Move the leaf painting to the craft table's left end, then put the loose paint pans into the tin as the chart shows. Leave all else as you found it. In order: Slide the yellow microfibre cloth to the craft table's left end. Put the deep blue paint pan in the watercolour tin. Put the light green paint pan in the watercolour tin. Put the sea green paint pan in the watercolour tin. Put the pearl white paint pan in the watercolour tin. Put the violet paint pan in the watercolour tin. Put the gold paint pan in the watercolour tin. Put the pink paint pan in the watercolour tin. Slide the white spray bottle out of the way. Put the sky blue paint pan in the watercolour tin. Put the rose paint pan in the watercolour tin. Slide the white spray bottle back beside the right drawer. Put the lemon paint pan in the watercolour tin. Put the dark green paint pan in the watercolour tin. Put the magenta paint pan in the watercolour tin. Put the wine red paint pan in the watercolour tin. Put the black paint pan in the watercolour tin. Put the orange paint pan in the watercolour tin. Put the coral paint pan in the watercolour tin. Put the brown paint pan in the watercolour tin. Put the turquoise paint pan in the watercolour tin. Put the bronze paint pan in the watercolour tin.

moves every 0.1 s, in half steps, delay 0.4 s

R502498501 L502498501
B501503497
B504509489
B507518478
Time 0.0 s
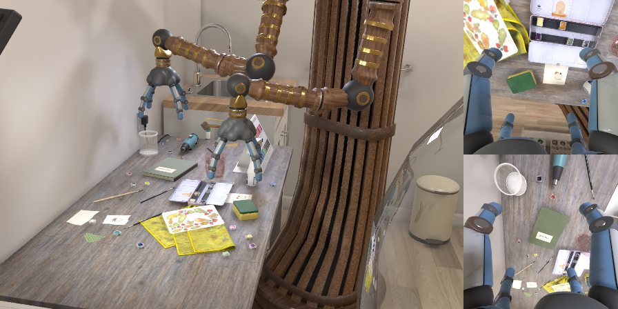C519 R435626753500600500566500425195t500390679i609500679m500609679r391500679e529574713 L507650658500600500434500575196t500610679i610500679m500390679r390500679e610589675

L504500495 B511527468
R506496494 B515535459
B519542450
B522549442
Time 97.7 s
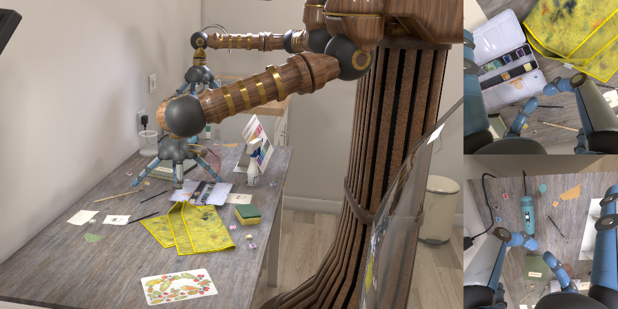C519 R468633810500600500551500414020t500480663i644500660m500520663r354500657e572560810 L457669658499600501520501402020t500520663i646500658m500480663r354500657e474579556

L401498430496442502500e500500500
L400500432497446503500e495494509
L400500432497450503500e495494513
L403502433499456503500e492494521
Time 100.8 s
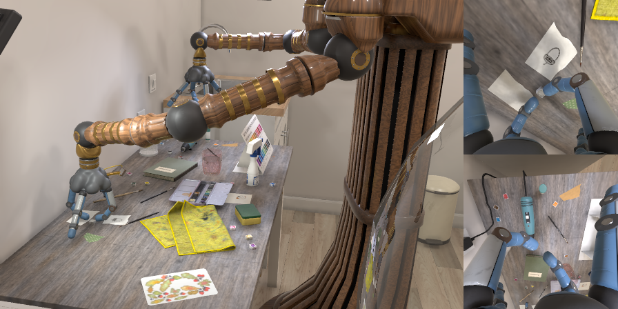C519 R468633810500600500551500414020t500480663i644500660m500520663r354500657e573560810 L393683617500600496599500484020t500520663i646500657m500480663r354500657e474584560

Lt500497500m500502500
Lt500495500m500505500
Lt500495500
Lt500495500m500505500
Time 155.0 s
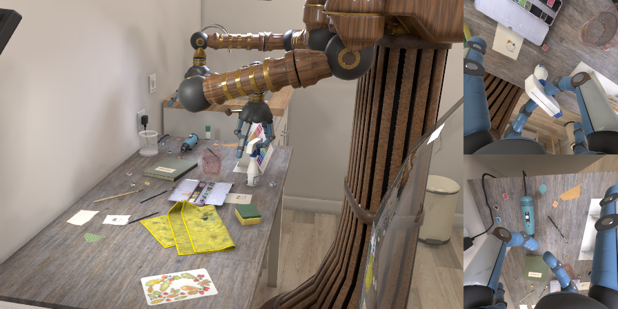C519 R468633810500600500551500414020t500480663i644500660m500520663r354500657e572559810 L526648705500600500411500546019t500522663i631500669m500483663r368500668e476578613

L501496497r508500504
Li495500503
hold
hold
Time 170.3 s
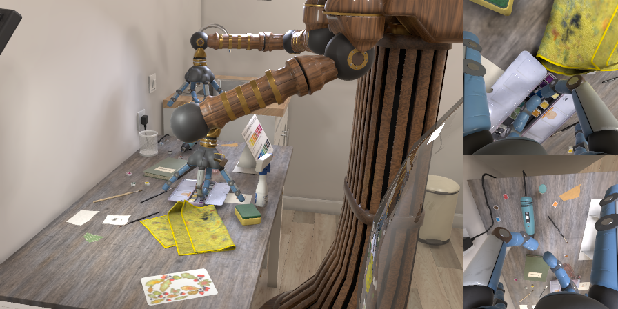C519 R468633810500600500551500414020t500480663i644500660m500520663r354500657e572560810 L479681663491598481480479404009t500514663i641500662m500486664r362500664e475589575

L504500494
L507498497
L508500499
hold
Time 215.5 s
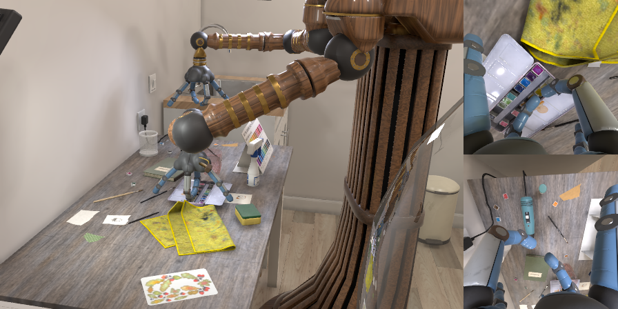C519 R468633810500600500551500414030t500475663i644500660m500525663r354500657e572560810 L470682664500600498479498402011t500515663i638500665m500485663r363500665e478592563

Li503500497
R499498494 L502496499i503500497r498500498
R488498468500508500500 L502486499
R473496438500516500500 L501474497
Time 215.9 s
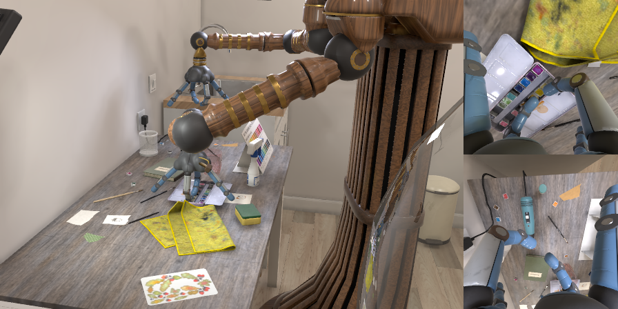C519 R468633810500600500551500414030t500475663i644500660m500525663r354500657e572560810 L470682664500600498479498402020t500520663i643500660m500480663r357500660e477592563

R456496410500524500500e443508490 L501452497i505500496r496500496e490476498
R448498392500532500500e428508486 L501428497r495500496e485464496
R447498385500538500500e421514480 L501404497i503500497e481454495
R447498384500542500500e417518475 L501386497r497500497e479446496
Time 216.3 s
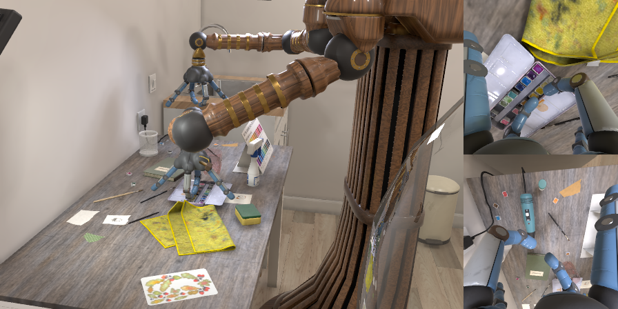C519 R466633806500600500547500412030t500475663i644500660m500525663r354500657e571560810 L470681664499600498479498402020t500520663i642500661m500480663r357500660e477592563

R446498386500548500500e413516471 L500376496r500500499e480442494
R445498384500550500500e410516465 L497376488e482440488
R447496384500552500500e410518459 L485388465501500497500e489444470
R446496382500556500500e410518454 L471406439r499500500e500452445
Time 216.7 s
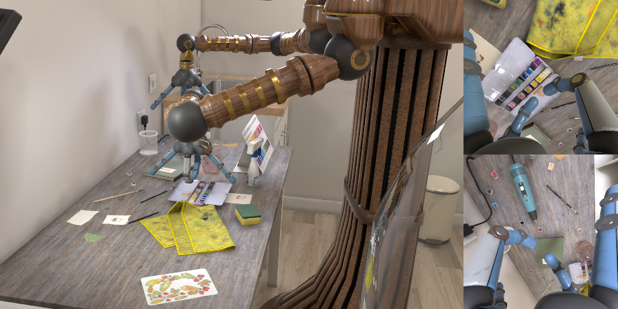C519 R455633786500600500526500404030t500475663i644500660m500525663r354500657e558562807 L469666664499600498479498402021t500520663i646500658m500480663r354500658e474584561

R444498383499558503500e409516448 L456438410e512466423
R445498384501558502500e410514444 L449470394e524480411
R446498386500558500500e411514437 L446488386e531490407
R445498384498556501500e412514429 L444494387500500500500e536492412
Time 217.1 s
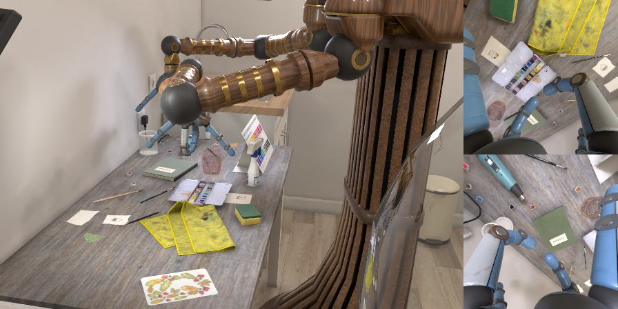C519 R442633761501600500488500401030t500475663i644500660m500525663r354500657e539565800 L468640661499600499479499402021t500520663i646500657m500480663r355500657e471571557

R445500384499556503500e416512423 L444498387e537492416
R446504386501556502500e418512418 L446498386e539492426
R449520389501554502500e425518415 L446498386e540490432
R453542398499550503500e439528416 L444498387e540492437
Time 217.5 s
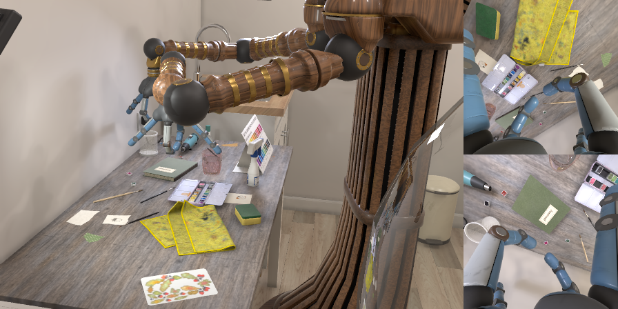C519 R428633732501600500441501419030t500475663i644500660m500525663r354500657e519568788 L455632636500600500479500402021t500520663i646500657m500480663r354500657e476566537

R468576427499546503500e462544429 L444500389e536494443
R481604458499544503500e484558448 L444498389e535492452
R492616482499540503500e501566462 L445498391e533492457
R498614496499532503500e509564470 L445498391e530492463
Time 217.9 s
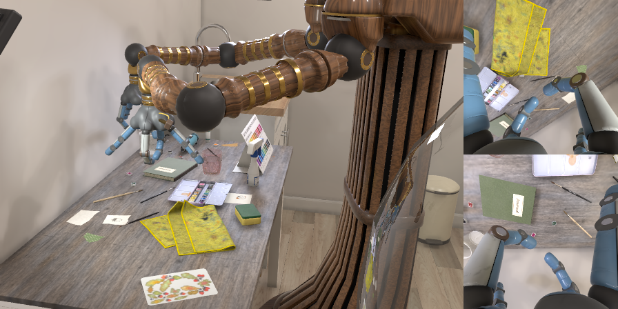C519 R415636708501600500413501451030t500475663i644500660m500525663r354500657e501571771 L442631611500600500479500402021t500520663i646500657m500480663r354500657e485564519

R503598503499524503500e510552478 L446498393e526492471
R503576503501516502500 L450498395501500502500e519494479
R503540503501508502500 L456498410e513494485
R503510503 L466498428e506496493
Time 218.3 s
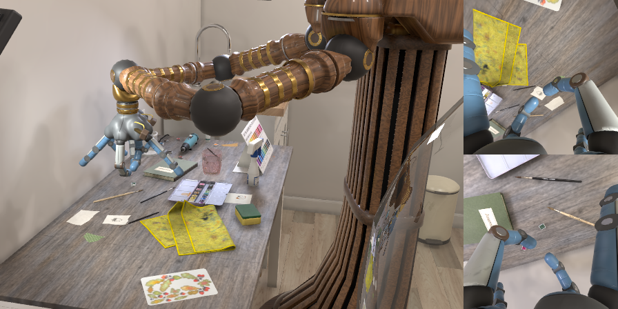C519 R411659699501600500402501481030t500475663i644500660m500525663r354500657e496582759 L429632587500600500479500402021t500520663i646500657m500480663r354500657e494562507

R502498504499500503500 L482496460e498498501
Le495500504
hold
hold
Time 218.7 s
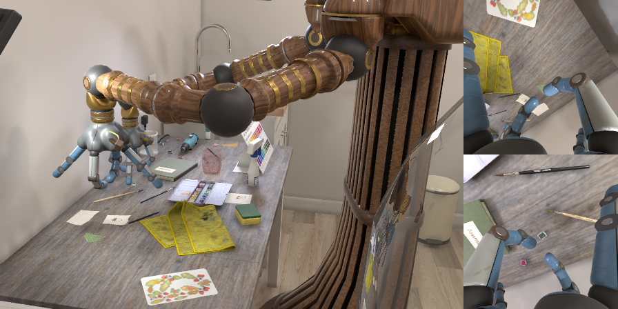C519 R411672699501600500400501492030t500475663i644500660m500525663r354500657e498590755 L417632565501600501478501402021t500520663i646500657m500480663r354500657e499560500

hold
hold
hold
hold
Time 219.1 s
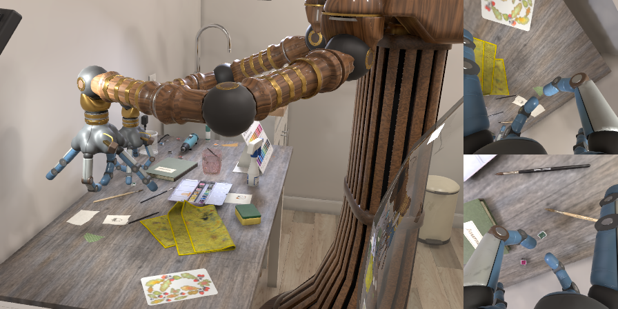C519 R411672699500600500400500492030t500475663i644500660m500525663r354500657e498590756 L416631562500600501478501402021t500520663i646500657m500480663r354500657e500560499

R503500503 L502498504
L502498505
R502498504
hold
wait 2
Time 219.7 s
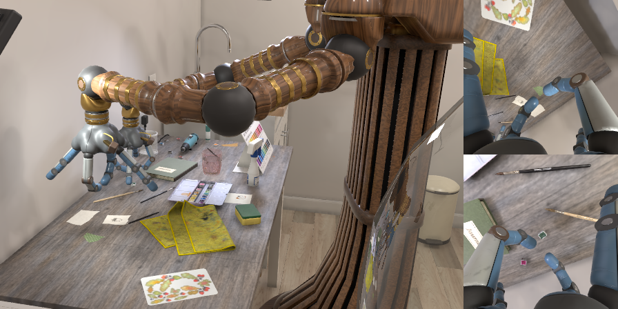C519 R411672699500600500400500491030t500475663i644500660m500525663r354500657e498590756 L416632562500600500479500402021t500520663i646500657m500480663r354500657e500560499

R503516497500506500500
R503534492500512500500
R503542492500512500500
R502540495501510502500
R503536497501506502500
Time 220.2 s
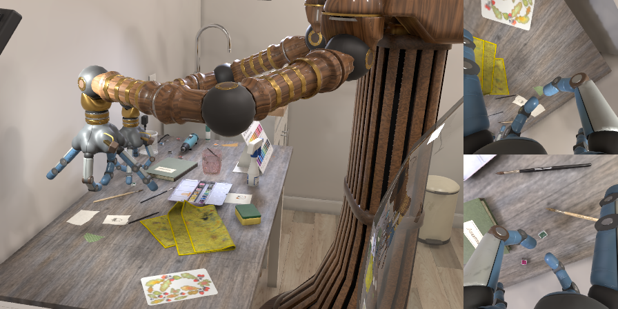C519 R411672699500600500400500491030t500475663i644500660m500525663r354500657e498590756 L416632562500600500479500402021t500520663i646500657m500480663r354500657e500560499

R504528500
R503514501
R503504501
hold
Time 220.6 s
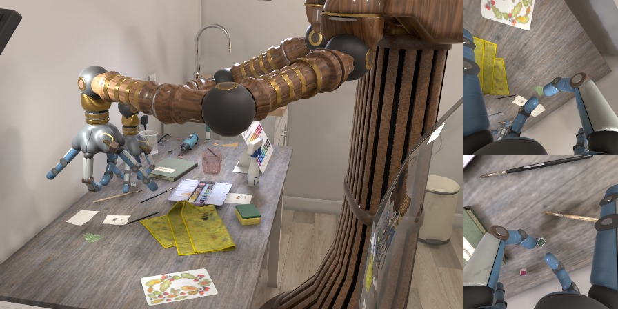C519 R411681698500600500400500500030t500475663i644500660m500525663r354500657e499595753 L416632562500600500479500402021t500520663i646500657m500480663r354500657e500560499

hold
R503500501
R503502501
R501504502
R501504502
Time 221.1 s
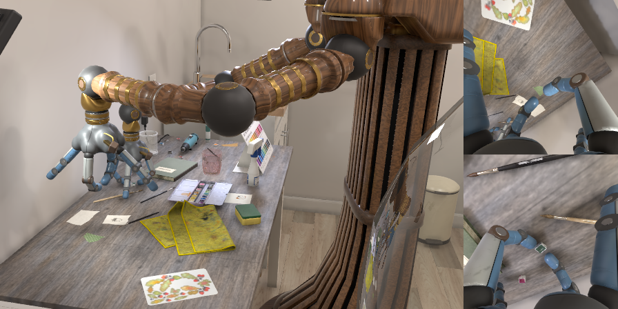C519 R411685697500600500400500501030t500475663i644500660m500525663r354500657e499597751 L416632562500600500479500402021t500520663i646500657m500480663r354500657e500560499

R503504501
R503504501
R503504501
R503506501
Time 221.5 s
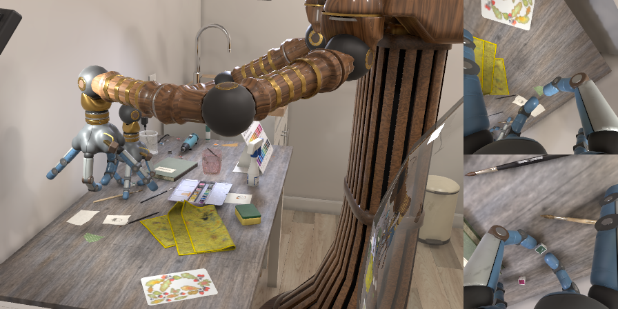C519 R411686698500600500400500501030t500475663i644500660m500525663r354500657e499597751 L416632562500600500479500402021t500520663i646500657m500480663r354500657e500560499

R503508501t500500501
R503498501
hold
Rt500499501m500500501
hold
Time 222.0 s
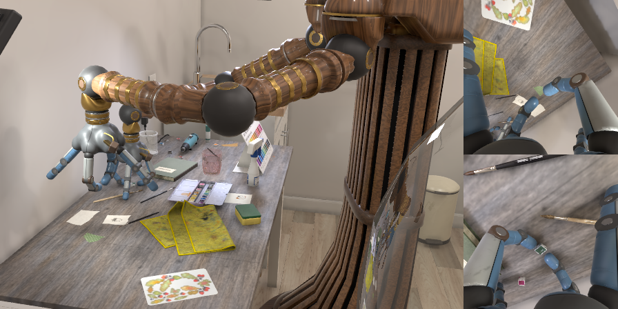C519 R411686698500600500400500501029t500475662i644500660m500524662r354500657e499598751 L416632562500600500479500402021t500520663i646500657m500480663r354500657e500560499

Rt500499501
hold
R503496501
R504490498500502500500
R502486499
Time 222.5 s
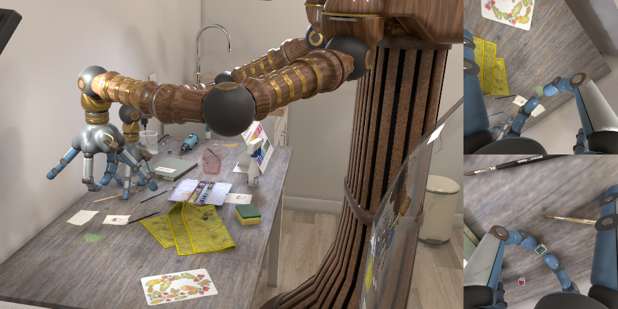C519 R411686698500600500400500501029t500475663i644500660m500525663r354500657e499598751 L416632562500600500479500402021t500520663i646500657m500480663r354500657e500560499

hold
hold
hold
Rt500506500i502500498m500495500
hold
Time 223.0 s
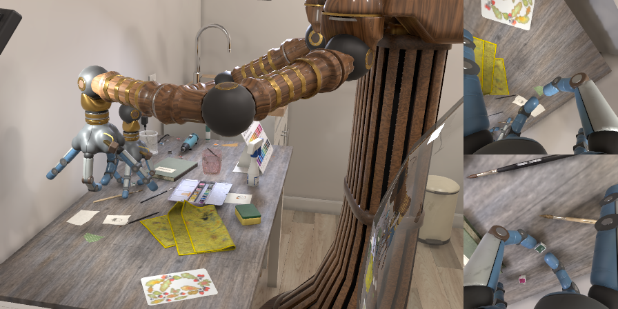C519 R411684697500600500400500502030t500475663i644500660m500525663r354500657e499597751 L416632562500600500479500402021t500520663i646500657m500480663r354500657e500560499

Rt500506499m500494499
Rt500506499i503500497m500494499
Rt500506500m500495500
Rt500505500m500495500
Rt500505500i504500496m500495500
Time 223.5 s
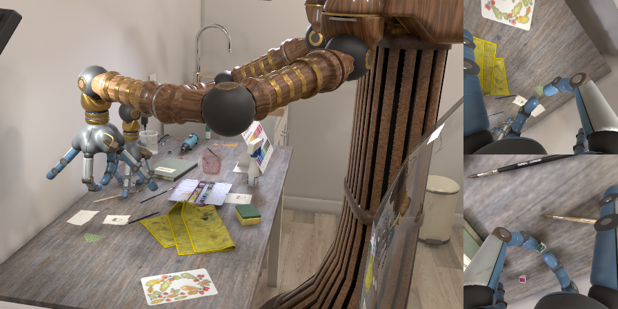C519 R411684697500600500400500502021t500480663i642500661m500521663r354500657e499597751 L416632562500600500479500402021t500520663i646500657m500480663r354500657e500560499

Rt500501499m500499499
Ri503500498m500498498r503500503
Rt500501498i501500499r506500505
hold
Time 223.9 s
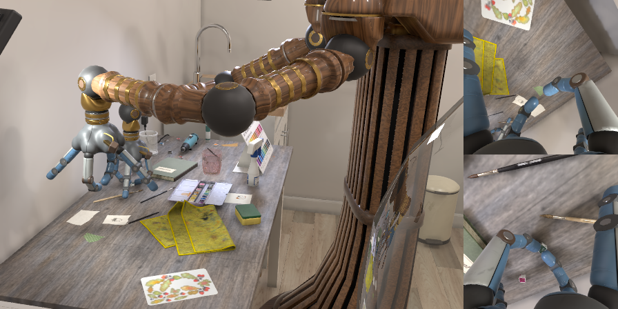C519 R411684697500600500400500502009t500486663i642500661m500515663r354500657e499597751 L416632562500600500479500402021t500520663i646500657m500480663r354500657e500560499

Ri498500502
Ri496500503r503500503
hold
hold
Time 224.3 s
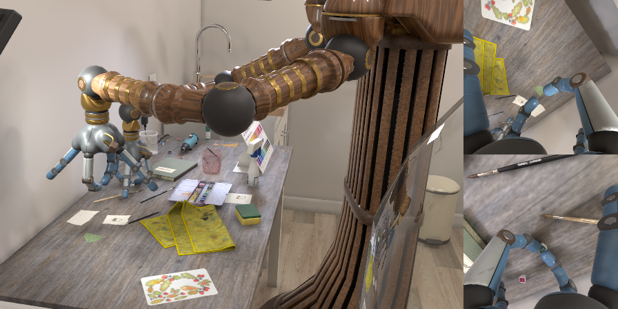C519 R411684697500600500400500502009t500486663i642500661m500515663r358500661e499597751 L416632562500600500479500402021t500520663i646500657m500480663r354500657e500560499

R503488501i498500501r499500499
R507474501500498500500
R528462499501488502500
R552458494499476503500
R581462491499460503500e534494553
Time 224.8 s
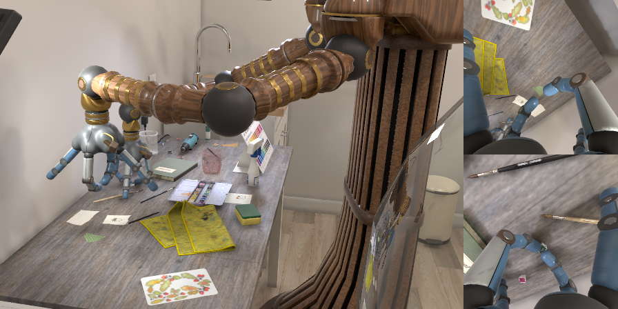C519 R411684697500600500400500502009t500486663i638500664m500515663r361500664e499597751 L416632562500600500479500402021t500520663i646500657m500480663r354500657e500560499

R602472488500444504500e542494560
R606482488500436504500e547496558
R603492490499434503500e544496551
R598498490496434502500e542494547
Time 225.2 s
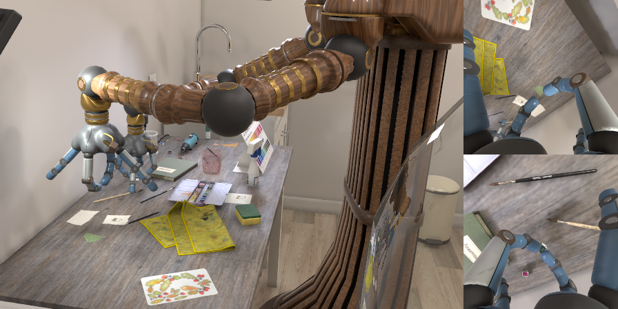C519 R416677696499600500400499492009t500486663i637500665m500515663r363500665e503596757 L416632562500600500479500402021t500520663i646500657m500480663r354500657e500560499

R598502490496434502500e541492543
R603502490496434502500e541486543
R604502489496436502500e540484541
R602506488496440502500e538488538
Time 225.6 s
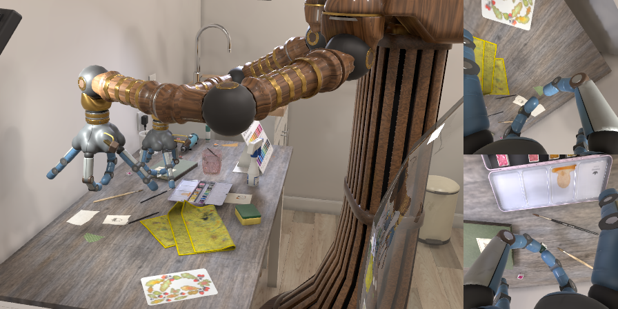C519 R436673694494600499411494454009t500486663i637500665m500515663r363500665e514595771 L416631562500600500479500402021t500520663i646500657m500480663r354500657e500560499

R598510490496448500500e533490531
R582512492496462500500e527492521
R560510493497476499500
R533506496
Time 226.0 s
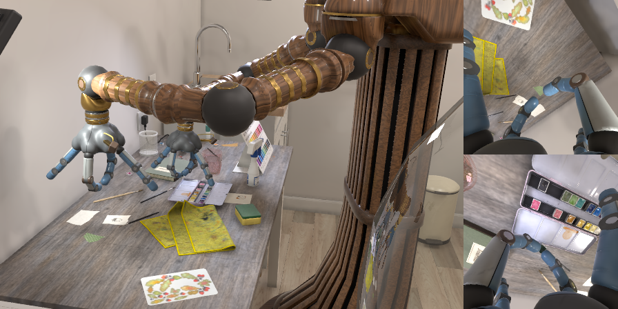C519 R460673691493599493450490414009t500486663i637500665m500515663r363500665e524592781 L416632562500600500479500402021t500520663i646500657m500480663r354500657e500560500

R510502498499498498500
hold
hold
R503500501
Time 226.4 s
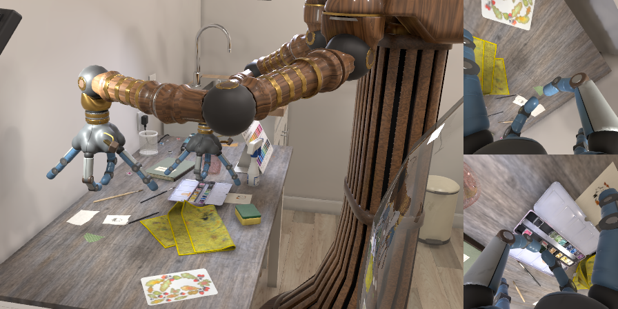C519 R478676688494599489478488403009t500486663i637500665m500515663r363500665e531591787 L416631562500600500479500402021t500520663i646500657m500480663r354500657e500560500

hold
hold
hold
R518512501499498503500
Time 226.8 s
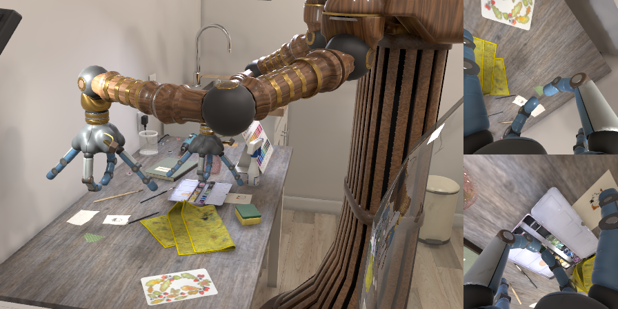C519 R479676688495599489479488403009t500486663i637500665m500515663r363500665e531591787 L416632562500600500479500402021t500520663i646500657m500480663r354500657e500560500

R533526501498496505500
R528524499498498505500
R511514500
R503508501
R503506501
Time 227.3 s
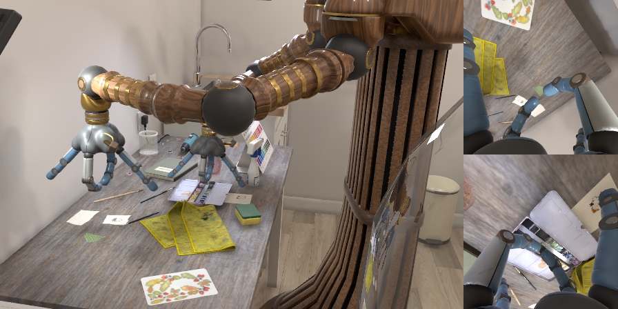C519 R481678688494599488480487403009t500486663i637500665m500515663r363500665e533591787 L416632562500600500479500402021t500520663i646500657m500480663r354500657e500560500

R504502500
R508500499
hold
R504500500
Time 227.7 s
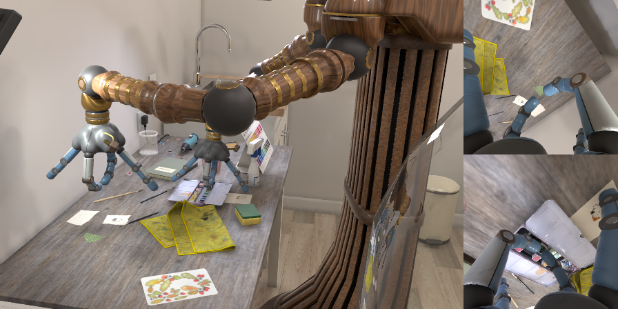C519 R483681688492599487480486403009t500486663i637500665m500515663r363500665e536594788 L416631562500600500479500402021t500520663i646500657m500480663r354500657e500560500

hold
R502502499
R500502500505500496500
R499500498509500492500
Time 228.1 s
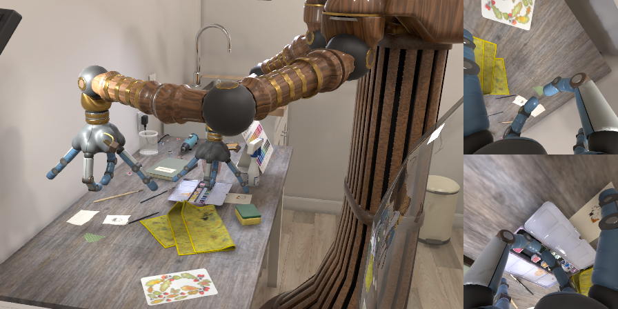C519 R484682688492599487480486403009t500486663i637500665m500515663r363500665e537594788 L416632562500600500479500402021t500520663i646500657m500480663r354500657e500560500

R498498495514498492500
R498500495516498491500
R498500496510500493500
hold
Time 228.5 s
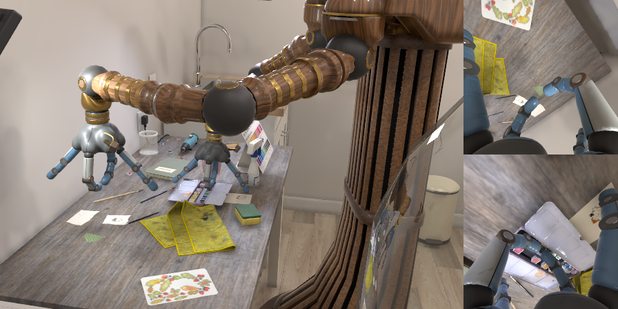C519 R484682688494599490480489403009t500486663i637500665m500515663r363500665e535594787 L416631562500600500479500402021t500520663i646500657m500480663r354500657e500560500

hold
hold
Rt500501500m500499499r498500499
Rt500499500m500499500r499500500
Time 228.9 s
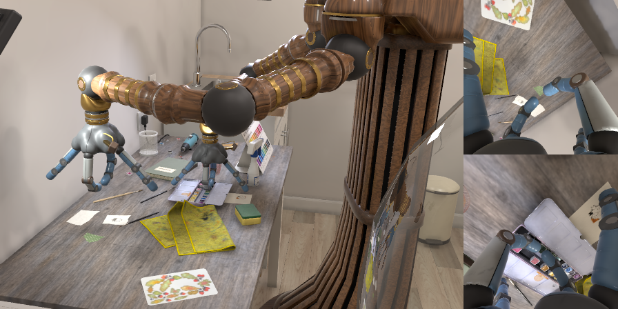C519 R484683687500600498480498402009t500486663i637500665m500515663r363500665e526593782 L416632562500600500479500402021t500520663i646500657m500480663r354500657e500560500

Rm500501500
Rt500498500m500502500
Rt500494500i503500498m500506500r498500498
Ri506500496m500505500r494500495
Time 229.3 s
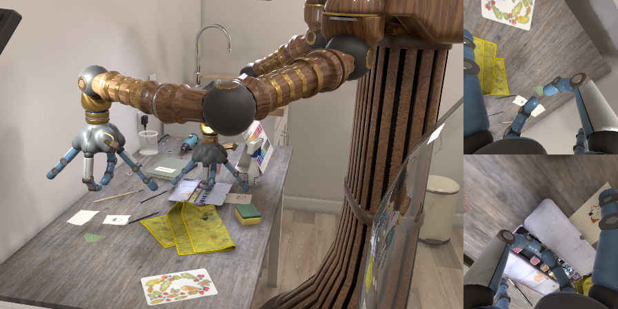C519 R484682687500600498480498402009t500486663i637500665m500515663r362500665e526593782 L416631562500600500479500402021t500520663i646500657m500480663r354500657e500560500

Ri507500495m500503500r495500495
Ri505500496
R501492502i503500497r495500496
R501480502r495500496
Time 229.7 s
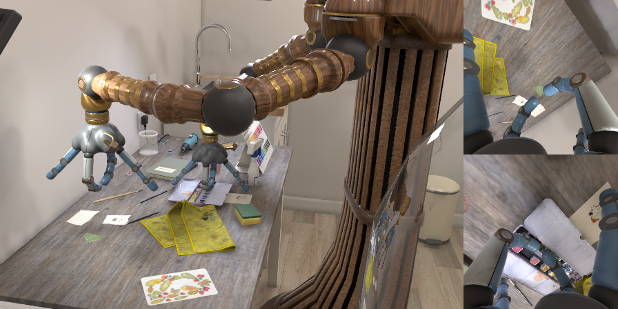C519 R484682687500600498480498402017t500482663i638500664m500519663r363500665e526593782 L416632562500600500479500402021t500520663i646500657m500480663r354500657e500560500

R489470505501504502500i502500498
R469466514501510502500i504500496r495500496
R443466525500518500500
R418470536500528500500r497500497
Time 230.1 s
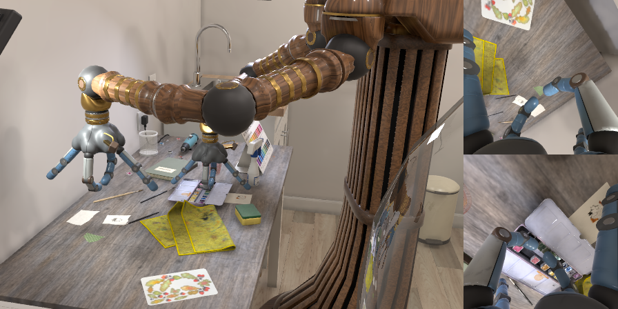C519 R484681687500600498480498402021t500480663i644500659m500520663r361500663e526593782 L416632562500600500479500402021t500520663i646500657m500480663r354500657e500560500

R403480543500536500500r497500497
R396488546501542502500e476494486
R394494547503548501500r496500496e472496482
R394498547503552503500e472502475
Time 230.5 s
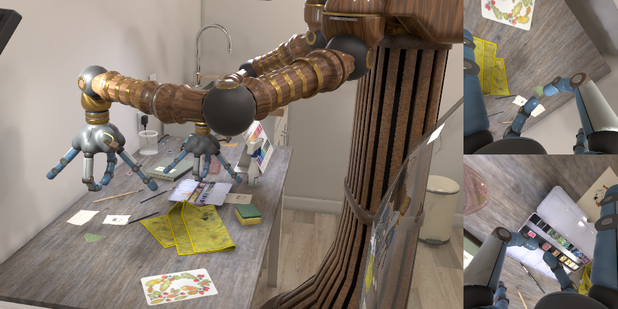C519 R474674691499600498470498405021t500480663i643500660m500520663r357500660e525590783 L416632562500600500479500402021t500520663i646500657m500480663r354500657e500560500

R396500546503552503500e467504471
R395498549502552504500e464502468
R395498549502550504500e460500463
R394500547503548503500e452496456
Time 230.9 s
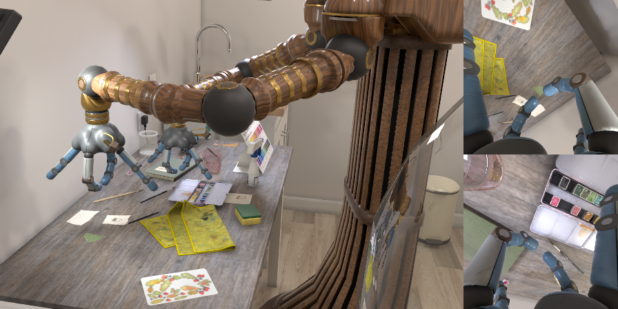C519 R451672702500600500440499420021t500480663i643500660m500520663r357500660e520589781 L416632562500600500479500402021t500520663i646500657m500480663r354500657e500560500

R398500545503544503500e448492451
R401498544503536503500e447486449
R414498538504528505500e452486451
R430498531502520505500e459488457
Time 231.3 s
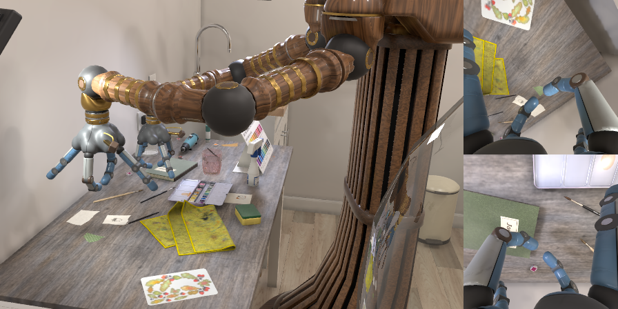C519 R430672711500600501416500446021t500480663i643500660m500520663r357500660e513589774 L416631562500600500479500402021t500520663i646500657m500480663r354500657e500560500

R455498522502512504500
R481496511
R499498503
hold
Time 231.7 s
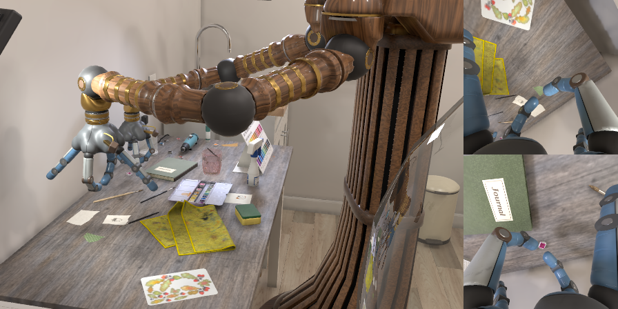C519 R408672721501600502404501472021t500480663i643500660m500520663r357500660e502586764 L416632562500600500479500402021t500520663i646500657m500480663r354500657e500560499

hold
hold
hold
hold
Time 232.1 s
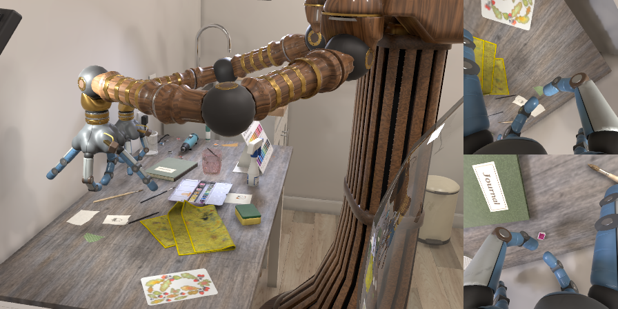C519 R402672723500600503403500477021t500480663i643500660m500520663r357500660e498585760 L416632562500600500479500402021t500520663i646500657m500480663r354500657e500560499

R502516499500498500500t500498500m500502500
R502534499500496500500
R504542498500496500500
R504540498501496502500
R504532498
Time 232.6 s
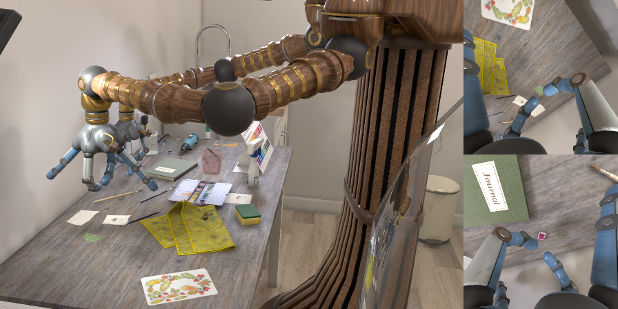C519 R402673723499600503403500477021t500480663i643500660m500520663r357500660e499585761 L416632562500600500479500402021t500520663i646500657m500480663r354500657e500560499

R502522499
R503510501
R503502501
hold
